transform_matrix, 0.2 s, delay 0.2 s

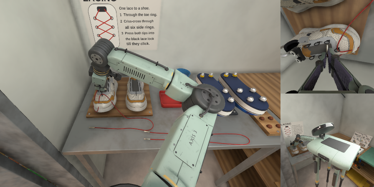R 769 22 127, 44 18 -88, -86 38 -35, 5. Base. Head -17 41. Camera 236 -25 516, 72 -22 -66, -29 -96 0
matrix: -0.276 -0.856 0.438 0.769 -0.906 0.384 0.180 0.022 -0.322 -0.347 -0.881 0.127; gripper: 0.005
base: 0.000 0.000 0.000
head: -0.299 0.722

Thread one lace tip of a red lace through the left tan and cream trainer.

matrix: -0.276 -0.855 0.438 0.765 -0.904 0.386 0.183 0.011 -0.326 -0.346 -0.880 0.124; gripper: 0.020
